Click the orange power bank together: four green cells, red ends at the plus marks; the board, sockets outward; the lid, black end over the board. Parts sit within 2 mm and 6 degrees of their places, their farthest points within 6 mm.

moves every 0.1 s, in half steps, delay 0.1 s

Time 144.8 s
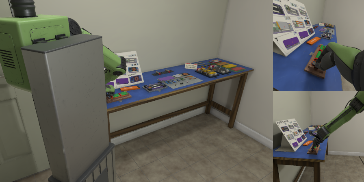C526 R448667580486590541585489552000t515540624i516554626m507544574r490540566e475583504

Rt500506498i501493498m500500499r500500499
R498504499t501509497i502490497m500500497r500500497
R498510499499500502500t500505498i501495498
R500514500498500503500t500504499m500500497r500500497
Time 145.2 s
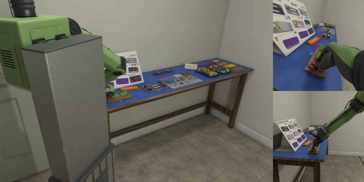C526 R448668580486590541585490552000t515542624i517552626m507544572r490540564e475584504

R501518503498500503500m500500497r500500497
R501522503m500500497r500501498
R501526503496500502500r500501498
R499530504
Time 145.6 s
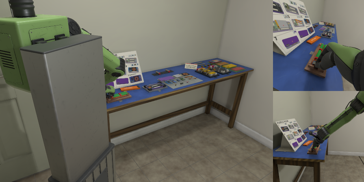C526 R448669580485590541585491552000t515541625i517552625m507544568r490541561e473585504

R501532506495498504500
hold
hold
R499532504494500501500t500506498
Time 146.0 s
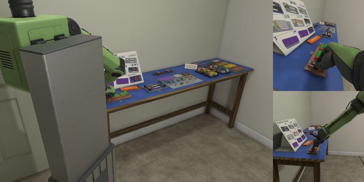C526 R448669580483590541585492552000t515540625i517551624m507544568r490541560e473585504

hold
R499530504
R499524504496500499500
R499514504497500498500
R497500505498500496500
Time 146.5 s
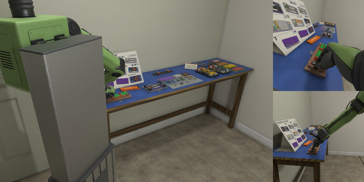C526 R448669580484590541585491552000t515540625i517551625m507544568r490541560e474585504

R498488503501500496500
R498482503502500497500
R501482498502500497500
hold
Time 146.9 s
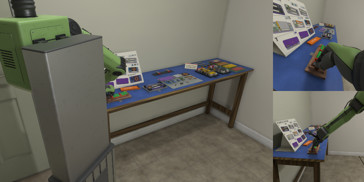C526 R448667581487590541585489552000t515541624i517552625m507544568r490541560e475583505

R501494498
hold
hold
hold
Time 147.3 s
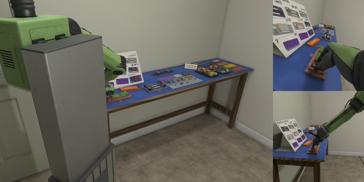C526 R448665580487590542585488552000t515541624i517552625m507544568r490541560e475583505

hold
R498486499503498499500
R499472502504496498500
R501464506506492495500
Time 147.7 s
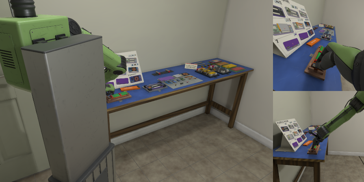C526 R448665580487590542584487552000t515541624i517552625m507544568r490541560e476582505

R502462511505486493500t500504498i500497499
R503470517500478490500t500495500i499506501m500500501r500500502
R504482522495472487500t500478501i499522502m500500504r500499504
R504492527491468484500t500467501i498532501m500500502r500499505
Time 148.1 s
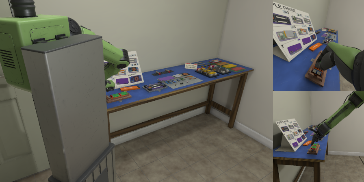C526 R449657583487590543576481562000t515539624i516555626m507544569r490541561e479572510

R505496528491466484500t500471500i499528499m500500502r500499504
R505496528491466484500m500500502
R506496526491464484500t500494499i500505499m500500503
R506496523491464484500
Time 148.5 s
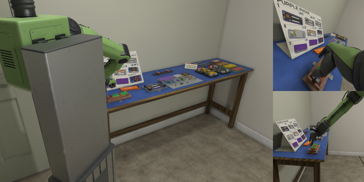C526 R450656588489593534557478579042t515508625i515586625m507544572r490540566e479567513

R507498522491466484500
R505496521491466484500
R506496519491464484500
R508496517491464484500
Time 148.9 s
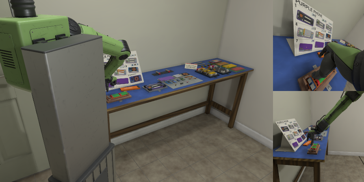C526 R451656592492596526533478592043t515507624i515586626m507544574r490540566e479563516

R507498514491464484500
R507498512493464486500
R509498508492464487500
R510496507492464487500
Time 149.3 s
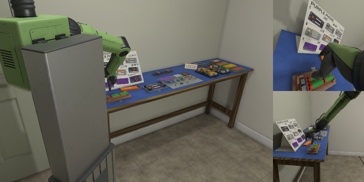C526 R453656595496598519509481598043t515507624i515586626m507544574r490540566e478560517

R512496503492464487500
R513498499491464489500
R512498496492462490500
R513496495492462490500
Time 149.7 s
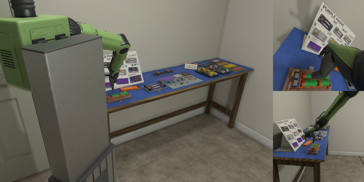C526 R455655595500599513482488598043t515507624i515586626m507544574r490540566e478557518

R514496490492462490500
R516496487493462493500
R517498482493462493500
R519498479493462493500
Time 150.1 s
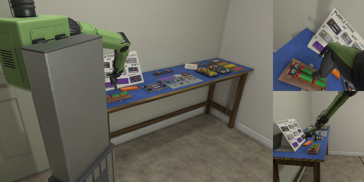C526 R459655593504600508455495589043t515507624i515586626m507544574r490540566e478556519

R519496476493462493500
R521496473493462495500
R522496471495462497500
R524496468495462497500
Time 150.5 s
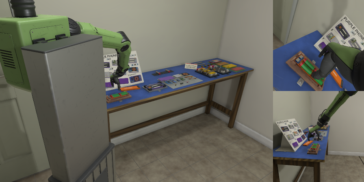C526 R463654588507600505430501571043t515507624i515586626m507544574r490540566e479555519

R524494465497462498500
R520496467498466499500
R516496472497472501500
R510496482498484499500
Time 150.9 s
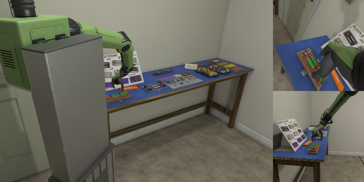C526 R467653582507600505415504553043t515507624i515586626m507544574r490540566e480555518

R505498493500494500500
hold
hold
B500500499
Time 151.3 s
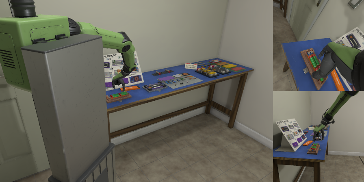C526 R469653580507600505412504547043t515507624i515586626m507544574r490540566e480555518

B500500492
B500500479
B500500462
R504500498 B500500448
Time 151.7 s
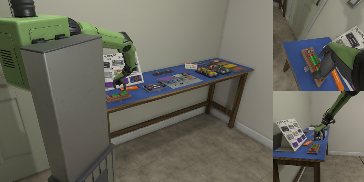C526 R472653579507600505413504549043t515507624i515586626m507544574r490540566e483555516

B500500437
R504500497 B500500429
B500500425
R501498498 B500500424
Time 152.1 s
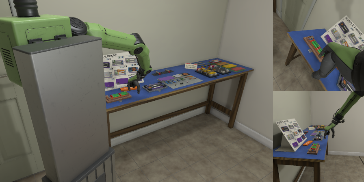C526 R506653566508600503424504565043t515507624i515586626m507544574r490540566e505555500

B500500425
B500500430
B500500440
B500500452
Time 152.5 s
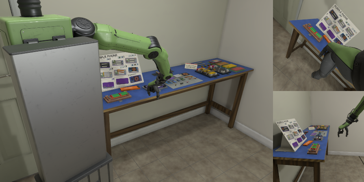C526 R534653548508600502437504578043t515507624i515586626m507544574r490540566e519555486

R496500501 B500500466
B500500481
R496498504
R496498504
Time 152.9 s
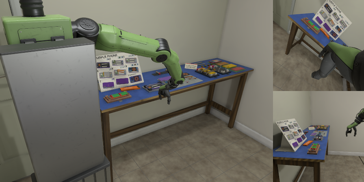C526 R548653536508600501446503584043t515507624i515586626m507544574r490540566e527555476

hold
hold
hold
B500500499
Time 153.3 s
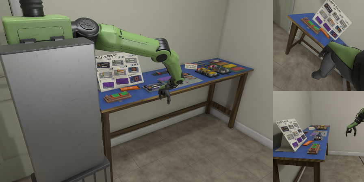C526 R547653536508600501446504584043t515507624i515586626m507544574r490540566e527555476

B500500492
B500500482
B500500477
B501500485
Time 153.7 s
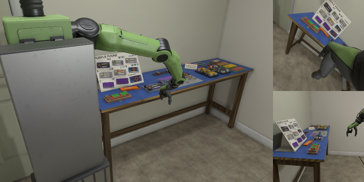C526 R551653533508600500449504586043t515507624i515586626m507544574r490540566e529555472

B504500495
B511500501
B520500500
B530500500
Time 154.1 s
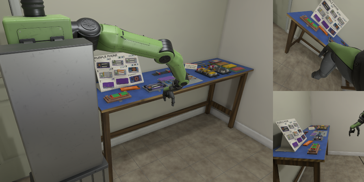C526 R552653532508600501450503587043t515507624i515586626m507544574r490540566e528555475

B538500498
B546500498
B552500497
B558500497
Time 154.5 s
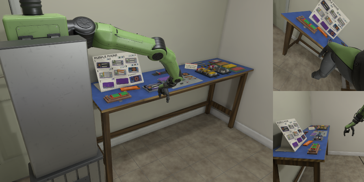C526 R544653546508600501451503587043t515507624i515586626m507544574r490540566e519555489

B563500496
B568500496
B571500496
B574500496
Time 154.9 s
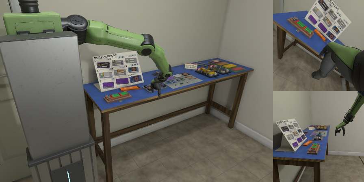C526 R532653568508600500451504587043t515507624i515586626m507544574r490540566e506555512

B575500496
B575499496
B574499496
B573500497
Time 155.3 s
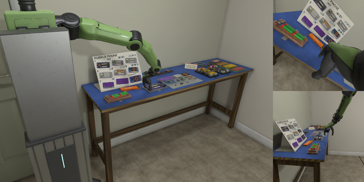C526 R518653593508600500453504588043t515507624i515586626m507544574r490540566e492555537

B569500498
B565500497
B560500496
B554500497
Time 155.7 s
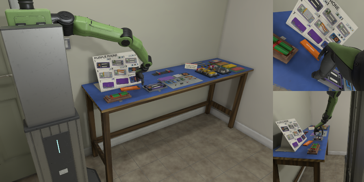C526 R506653617508600500453504588043t515507624i515586626m507544574r490540566e479555561

B547500497
B540500498
B532500499
B524500499
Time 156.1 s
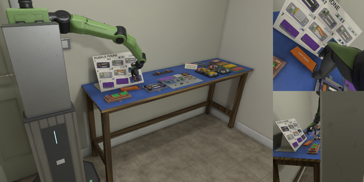C526 R498653631508600500454504589043t515507624i515586626m507544574r490540566e472555572

B515500499
hold
hold
hold
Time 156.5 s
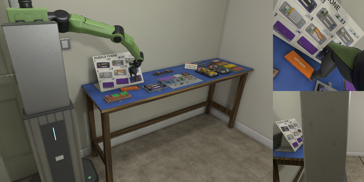C526 R495653637508600500454504589043t515507624i515586626m507544574r490540566e469555578

hold
R498500502
hold
hold
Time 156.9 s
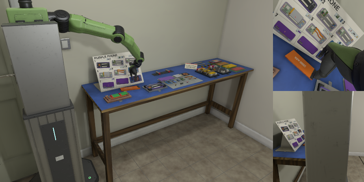C526 R495653636508600500454504589043t515507624i515586626m507544574r490540566e469555578

hold
hold
R492518496502504498500
R482538492504510496500
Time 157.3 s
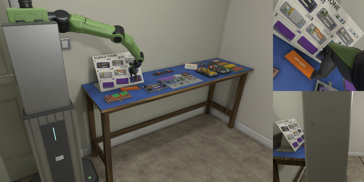C526 R495653636508600500454504589043t515507624i515586626m507544574r490540566e469555578

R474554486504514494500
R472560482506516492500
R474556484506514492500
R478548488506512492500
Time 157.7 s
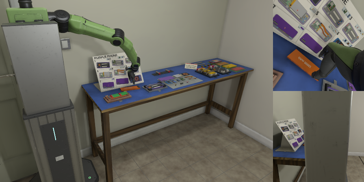C526 R491663634512599502462503592043t515507624i515586626m507544574r490540566e469560573

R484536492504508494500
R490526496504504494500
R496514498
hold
